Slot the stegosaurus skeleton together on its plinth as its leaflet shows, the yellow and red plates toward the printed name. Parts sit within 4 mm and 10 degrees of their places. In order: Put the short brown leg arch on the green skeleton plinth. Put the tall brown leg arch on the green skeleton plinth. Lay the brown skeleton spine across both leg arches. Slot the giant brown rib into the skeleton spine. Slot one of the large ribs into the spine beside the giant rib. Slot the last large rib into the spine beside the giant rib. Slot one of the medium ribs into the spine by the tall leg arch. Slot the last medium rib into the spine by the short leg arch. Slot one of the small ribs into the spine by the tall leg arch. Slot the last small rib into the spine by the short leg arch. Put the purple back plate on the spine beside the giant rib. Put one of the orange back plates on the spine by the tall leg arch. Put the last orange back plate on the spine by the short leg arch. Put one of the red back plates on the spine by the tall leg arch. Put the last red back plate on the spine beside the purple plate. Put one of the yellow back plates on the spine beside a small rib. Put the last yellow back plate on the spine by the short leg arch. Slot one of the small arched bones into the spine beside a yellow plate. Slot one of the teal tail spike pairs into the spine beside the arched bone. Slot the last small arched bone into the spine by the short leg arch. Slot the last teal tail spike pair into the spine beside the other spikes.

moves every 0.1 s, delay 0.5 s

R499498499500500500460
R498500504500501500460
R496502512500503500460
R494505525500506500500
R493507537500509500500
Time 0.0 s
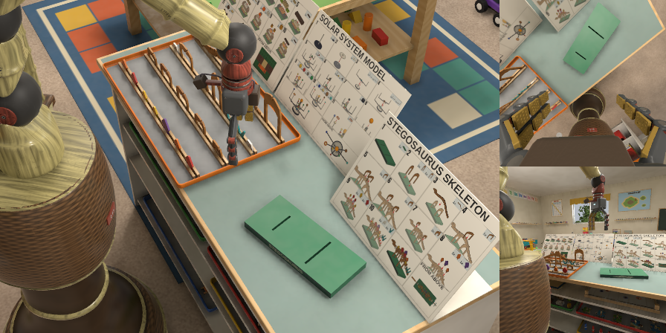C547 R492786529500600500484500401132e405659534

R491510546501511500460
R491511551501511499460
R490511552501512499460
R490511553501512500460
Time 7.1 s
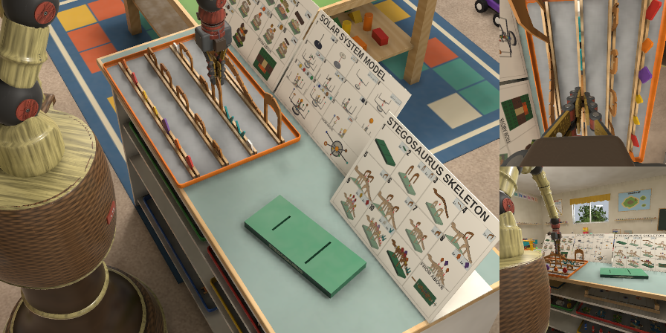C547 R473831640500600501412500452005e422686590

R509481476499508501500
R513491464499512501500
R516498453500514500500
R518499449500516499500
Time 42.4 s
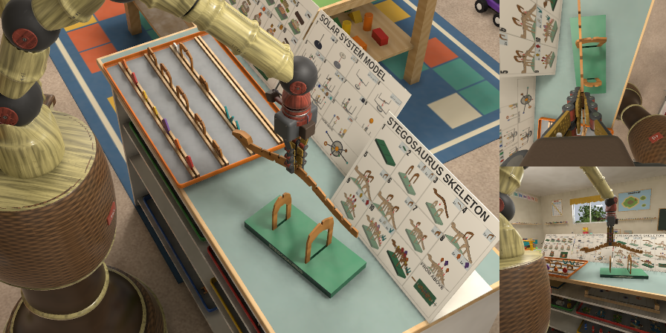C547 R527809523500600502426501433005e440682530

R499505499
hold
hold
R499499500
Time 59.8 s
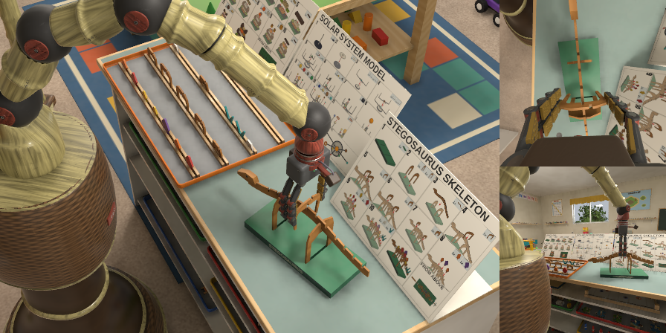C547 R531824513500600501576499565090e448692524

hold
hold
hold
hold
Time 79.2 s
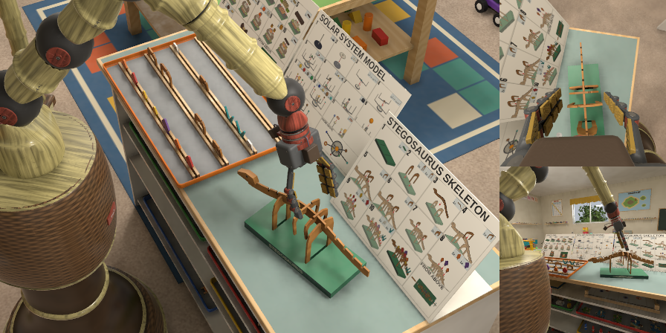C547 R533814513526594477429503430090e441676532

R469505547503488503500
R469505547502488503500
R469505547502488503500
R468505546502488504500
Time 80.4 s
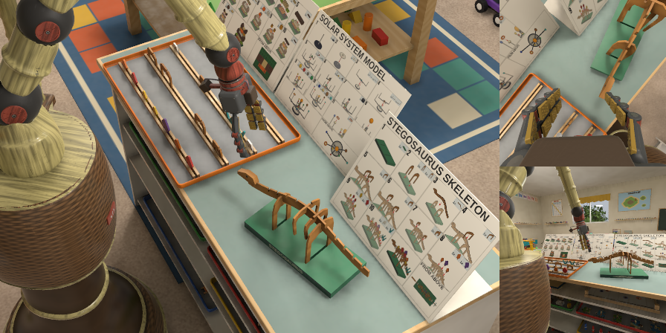C547 R496821570522597494470501405094e425666556

R478503532501492502500
R489501514501496501500
hold
hold
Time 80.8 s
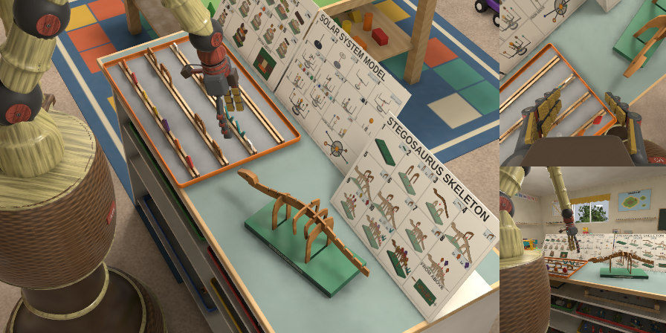C547 R483823589518598498487501401094e421666565

hold
hold
R499498501
R501498502500500499500
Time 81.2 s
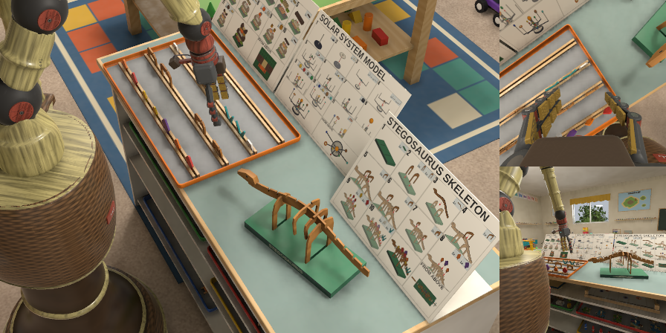C547 R477824598517599500495501400094e420667569

R503497504500499498500
R504497507501498497500
R506496511502498496500
R507495514502497495500
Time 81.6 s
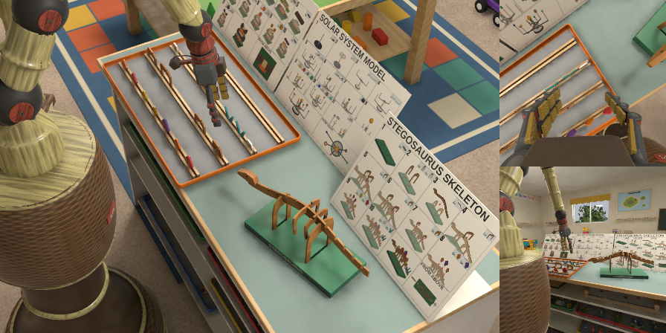C547 R477824598517599500495501400094e420667569

R508495518502497494500
R508494523503496493500
R507493527505495493500
R505492531506494493500
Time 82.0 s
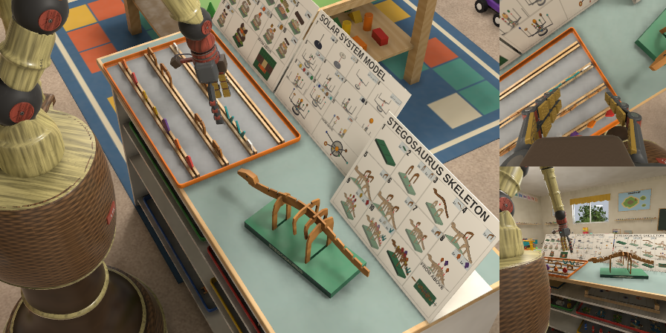C547 R479824601520598502497502400094e419667570

R503491536507493493500
R499491542508492494500
R494491545509492496500
R489491548510491497500
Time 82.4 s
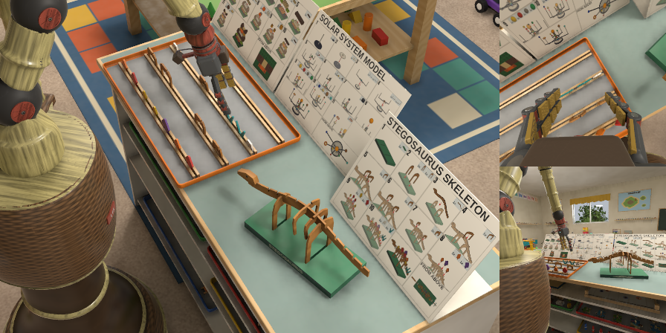C547 R483822611529596507503507400094e418667573

R483491551510489498500
R475492551510488500500
R467493551510488503500
R460495549509487506500
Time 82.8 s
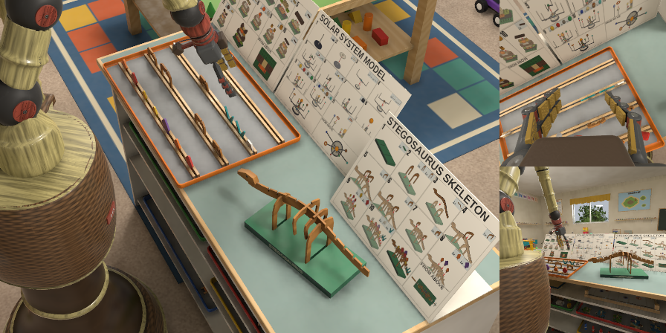C547 R483819628535592521515516402094e415668577

R455496544507486508500
R453498538505487509500
R457499531504489509500
R462500525501490509500
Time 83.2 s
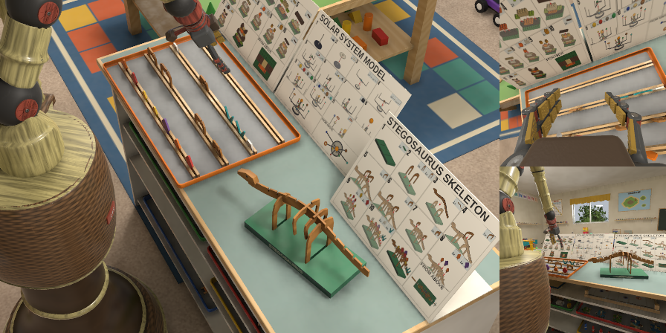C547 R474815650531587538530529409094e412668583

R465501520499491509500
R467503515497492508500
R468504509495493508500
R470505504493494507500
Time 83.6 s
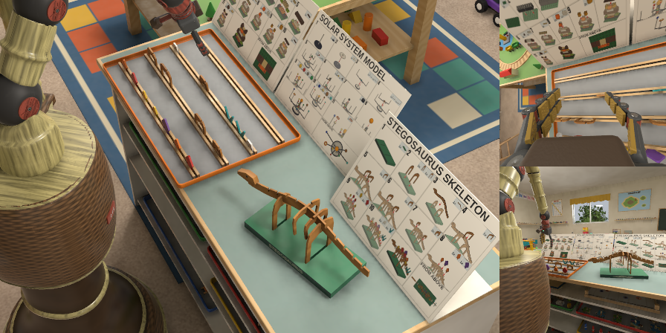C547 R456815667513587548541539418094e409669588

R473506500492494505500
R478506497491495504500
R482505495490496503500
R486505493489497501500
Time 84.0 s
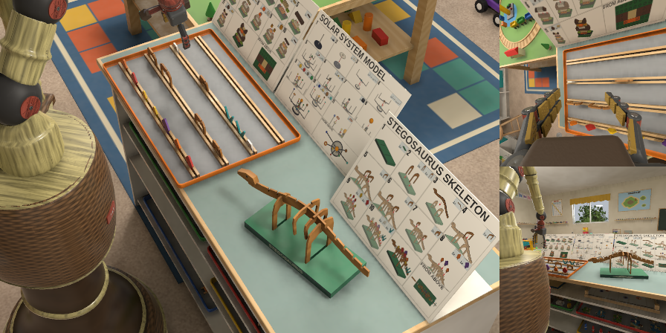C547 R440817674495590543546540421094e407671592

R489505491489498500500
R492504491490498498500
R496502491490499497500
R498501492491499497500
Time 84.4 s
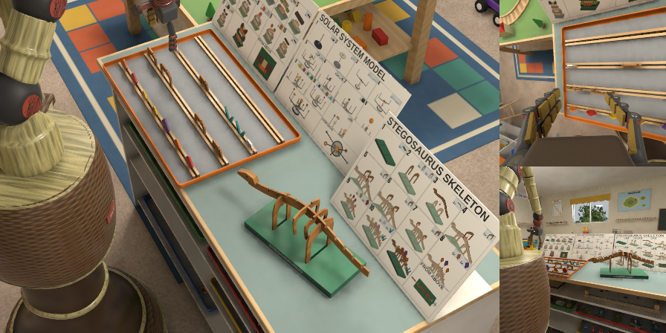C547 R432820673488595529550531419094e405673596

R501501493492500496500
R502501493493500496500
R502500494494500496500
R503498495495500496500
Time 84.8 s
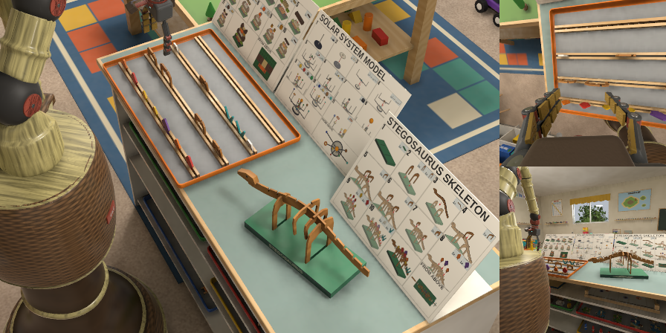C547 R429822670490598516552519417094e403674600

R503498496496500496500
R502498497497500497500
R500498498498500498500
R500498499
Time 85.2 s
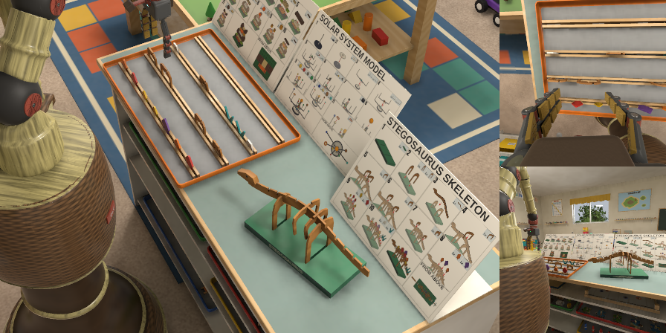C547 R431823667495600506553507416094e401675602

hold
hold
hold
R498507499
